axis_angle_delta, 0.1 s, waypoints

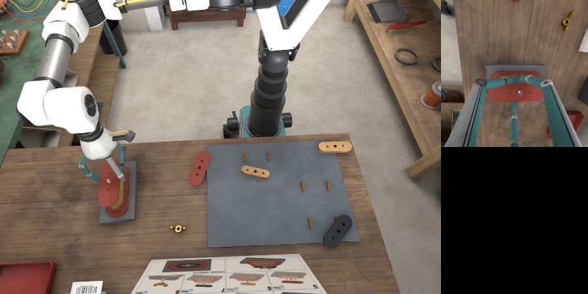R 458 -558 96, 10 0 -99, 90 -43 10, 36, tips 0 -2 199, 4 4 200, -57 32 200. Base. Camera 800 -266 822, -49 1 -87, 8 100 -3

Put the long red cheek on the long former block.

position: 0.0 0.0 -3.2; rotation: 0.93 -0.38 -0.05 0.4; gripper: 3.6; thumb: 0.0 1.4 -0.6; index: -1.8 -1.3 -1.0; middle: 1.8 -1.0 0.0
base: 0.0 0.1 0.0
